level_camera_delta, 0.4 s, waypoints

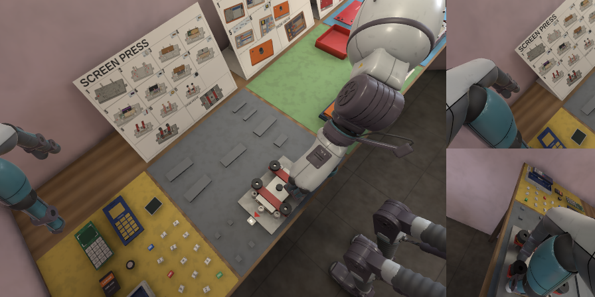R 148 577 189, 2 100 1, -82 2 -57, 12, tips 21 35 154, 23 80 156, 8 54 93. L -314 322 127, 0 100 0, 43 0 -90, 119, tips 21 14 152, 30 -130 154, 6 -130 154. Camera 648, -9 88 47, 99 10 0

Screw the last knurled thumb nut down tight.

R500501500500500500488t503528489i505471488m500500493 L500500500t500500500i500500500m500500500
